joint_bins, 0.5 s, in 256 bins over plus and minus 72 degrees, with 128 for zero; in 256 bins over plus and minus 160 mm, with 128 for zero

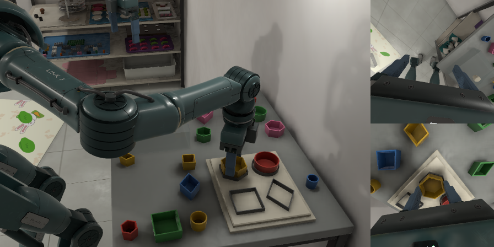R joints 45 80 -52 85 -97 83 -116, 405 -539 45, 0 -1 -100, 87 49 -1, 55. L joints 103 12 -96 84 -77 89 -109, 466 -5 187, 0 0 -100, 0 -100 0, 110. Torso joints 375. Base. Camera -98 -948 612, 53 62 -58, 76 -65 0

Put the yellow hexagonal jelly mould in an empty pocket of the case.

128 128 128 128 128 128 128 162 128 128 128 128 128 128 128 255 128 128 128 128
